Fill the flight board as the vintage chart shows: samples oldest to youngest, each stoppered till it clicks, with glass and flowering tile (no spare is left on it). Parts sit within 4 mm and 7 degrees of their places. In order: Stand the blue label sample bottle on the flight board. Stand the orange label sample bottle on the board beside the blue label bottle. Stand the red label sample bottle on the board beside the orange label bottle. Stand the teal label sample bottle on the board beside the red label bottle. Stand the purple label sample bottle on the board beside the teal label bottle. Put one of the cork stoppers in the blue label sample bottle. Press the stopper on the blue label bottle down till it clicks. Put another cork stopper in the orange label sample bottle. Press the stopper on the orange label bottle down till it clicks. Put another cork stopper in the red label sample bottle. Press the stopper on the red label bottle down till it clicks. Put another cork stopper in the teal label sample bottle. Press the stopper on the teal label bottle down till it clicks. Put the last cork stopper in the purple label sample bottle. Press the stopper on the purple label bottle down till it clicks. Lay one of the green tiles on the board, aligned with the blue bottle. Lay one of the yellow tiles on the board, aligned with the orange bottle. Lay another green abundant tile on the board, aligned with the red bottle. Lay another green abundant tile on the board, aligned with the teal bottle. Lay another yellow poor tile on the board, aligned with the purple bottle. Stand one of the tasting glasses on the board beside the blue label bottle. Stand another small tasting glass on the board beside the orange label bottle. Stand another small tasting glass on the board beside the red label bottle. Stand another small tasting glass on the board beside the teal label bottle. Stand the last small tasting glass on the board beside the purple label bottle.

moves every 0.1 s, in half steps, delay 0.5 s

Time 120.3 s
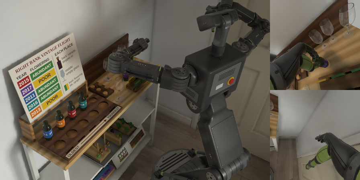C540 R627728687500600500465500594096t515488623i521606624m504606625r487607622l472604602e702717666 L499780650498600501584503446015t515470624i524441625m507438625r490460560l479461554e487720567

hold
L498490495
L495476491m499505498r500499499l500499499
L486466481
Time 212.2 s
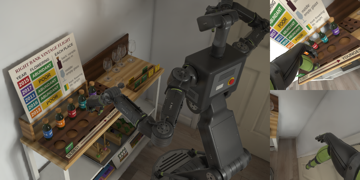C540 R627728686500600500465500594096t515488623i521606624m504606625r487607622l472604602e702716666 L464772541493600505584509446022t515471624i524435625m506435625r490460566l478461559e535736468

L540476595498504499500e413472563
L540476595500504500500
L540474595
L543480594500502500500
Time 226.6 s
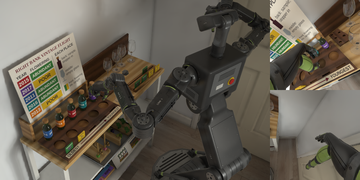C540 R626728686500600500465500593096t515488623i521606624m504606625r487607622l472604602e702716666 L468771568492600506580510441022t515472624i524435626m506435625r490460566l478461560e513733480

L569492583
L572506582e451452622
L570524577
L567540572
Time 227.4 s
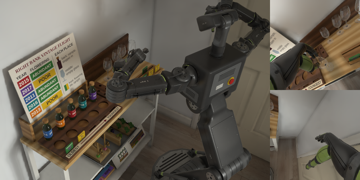C540 R626728687500600500465500594096t515488623i521606624m504606625r487607622l472604602e702716666 L496764606493600505580509440022t515472624i524435626m506435625r490460566l478461560e486714522

L536542528e506524563
L522532516e505520539
L510518507e501508518
hold
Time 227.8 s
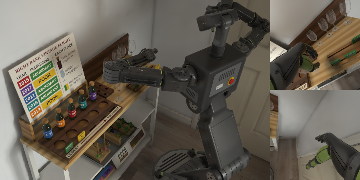C540 R626728687500600500465500594096t515488623i521606624m504606625r487607622l472604602e702716666 L510777620494600504579508440022t515472624i524435626m506435625r490460566l478461560e484715548

hold
hold
hold
L500498496
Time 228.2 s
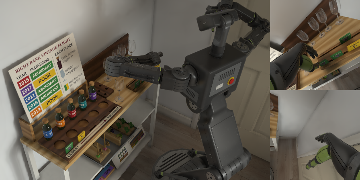C540 R627728687500600500465500594096t515488623i521606624m504606625r487607622l472604602e702716666 L517786626494600504579508440022t515472624i524435626m506435625r490460566l478461560e485719559

hold
L498498495
hold
hold
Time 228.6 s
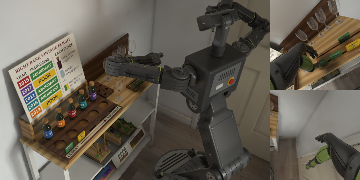C540 R627728687500600500465500594096t515488623i521606624m504606625r487607622l472604602e702716666 L517786626494600505579508440022t515472624i524435626m506435625r490460566l478461560e485719559

hold
L502506496
L503516497
L502526496
L501530498
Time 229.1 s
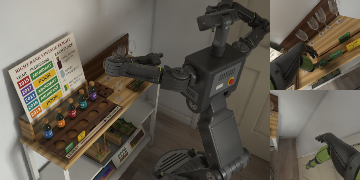C540 R627728687500600500465500594096t515488623i521606624m504606625r487607622l472604602e702716666 L517786626494600505579508440022t515472624i524435626m506435625r490460566l478461560e485719558

L501530498
L500526496t500496500i500506500m500505500
L500518496
L499508497t500496501i500506500m500505500
L501502498t500496501i500506500m500505500
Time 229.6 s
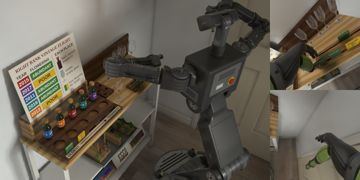C540 R627728687500600500465500594096t515488623i521606624m504606625r487607622l472604602e702716666 L517791626494600504579508440022t515472624i524435626m506435625r490460566l478461560e485722559

L501500498t500496500i500506500m500505500
Lt500494500i500507500m500505500
Lt500493499i500505499m500505499
Lt500498500m500501500
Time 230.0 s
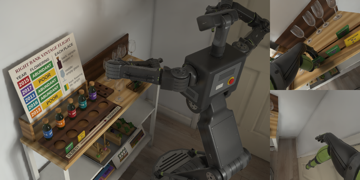C540 R626728687500600500465500593096t515488623i521606624m504606625r487607622l472604602e702716666 L517796626494600505579508440014t515469624i524440626m506439625r490460566l478461560e485725560

Lt501493497i499505497m500502498r500500499l501499499
Lt501487495i498508497m500505497r500500497l501500497
Lt502483493i497509496m500507496l501500497
Lt502484494i497509497m500506497r500500497l501500497
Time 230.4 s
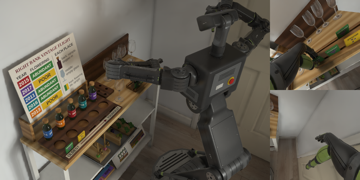C540 R627728687500600500465500593096t515488623i521606624m504606625r487607622l472604602e702716666 L517796626494600505579508440004t515464625i524446627m506445626r490460566l478461560e485725560

Lr500500497l501499497
hold
Li498510496r500500497l500500498
L499496497l500500498
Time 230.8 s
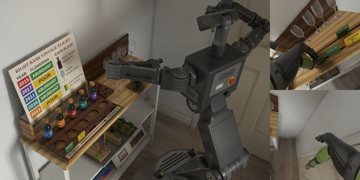C540 R627728687500600500465500594096t515488623i521606624m504606625r487607622l472604602e702716666 L517796626494600505579508440002t515463624i524447626m506446625r490460564l479461558e485725560

L499482497r500499497l500500498e499484502
L499464497
L486448496
L473438493r500499498l500499499
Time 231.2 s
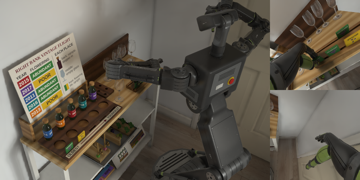C540 R627728687500600500465500594096t515488623i521606624m504606625r487607622l472604602e702716666 L517796626494600505579508440001t515463624i524447626m507446625r490460561l479460554e485725560

L462424486499498497500
L459414478e497452436
L459406474497500497500r500499499l500499499
L460406470
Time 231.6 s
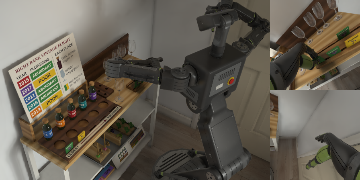C540 R627728687500600500465500594096t515488623i521606624m504606625r487607622l472604602e702716666 L517791626494600505579508440001t515463624i524448626m507446625r490459558l479460552e485721558

L459406468497500497500
L460410466495500496500
L459424463495500496500
L456438460495500496500
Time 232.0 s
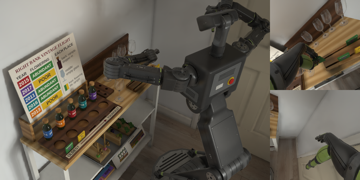C540 R626728687500600500465500593096t515488623i521606624m504606625r487607622l472604602e702717666 L508774623495600504580507440001t515463624i524448626m507446625r490458556l478459551e484712544

L448462448493498495500
L440480436490498493500e514514432
L435494427489498491500
L431502421489498491500
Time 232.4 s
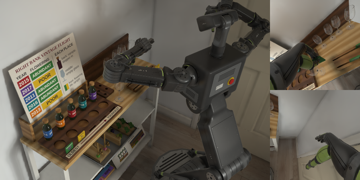C540 R626728687500600500465500593096t515488623i521606624m504606625r487607622l472604602e702717666 L500755616497600501580503440001t515463624i524448626m507446625r490458556l478458551e485708530

L434516420489500491500
L439528422489500491500
L444540422487498490500
L448548424489498491500
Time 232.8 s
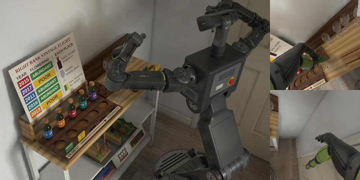C540 R626728687500600500464500593096t515488623i521606624m504606625r487607622l472604602e702716666 L488748604502600495580495441001t515463624i524448626m507446625r490458556l478458551e488711515

L449550424488500493500t503484494r499499500
L450552423488500493500
L455550422490498493500
L458552419492498492500
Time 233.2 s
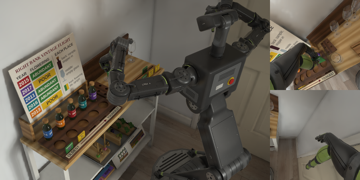C540 R626728686500600500465500593096t515488623i521606624m504606625r487607622l472604602e702716666 L474752586510599487580484442001t515463624i524448626m507446625r490458556l478458551e493719502

L462552421492500494500e528526470
L462554419492500494500e525524471
L468552421493500495500
L476554423493498495500
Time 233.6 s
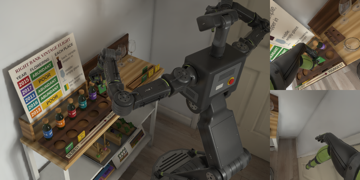C540 R626728686500600500465500594096t515488623i521606624m504606625r487607622l472604602e702716666 L463764570517596478579474445001t515463624i524448626m507446625r490457556l478458551e499725494

L485550433
L493546445498500499500
L500538463
L504532480497500501500
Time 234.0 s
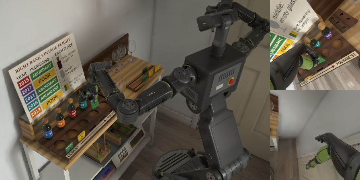C540 R626728686500600500465500593096t515488623i521606624m504606625r487607622l472604602e702716666 L454776552522594473578466447001t515463624i524448626m507446625r489457556l478458551e504729487

L505518493
hold
hold
Lt504484494
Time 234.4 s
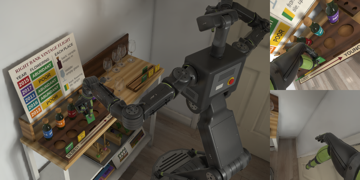C540 R626728686500600500465500594096t515488623i521606624m504606625r487607622l472604602e702716666 L451787538524592471577463448001t515463624i524448626m507446625r489457556l478458551e509731483

hold
hold
L501498503
hold
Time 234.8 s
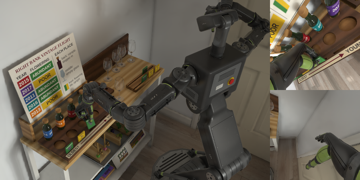C540 R626728686500600500465500594096t515488623i521606624m504606625r487607622l472604602e702716666 L452790537524592470577463448001t515463624i524448626m507446625r489457556l478458551e509731482

L501498503
hold
hold
hold
L503500499501498503500
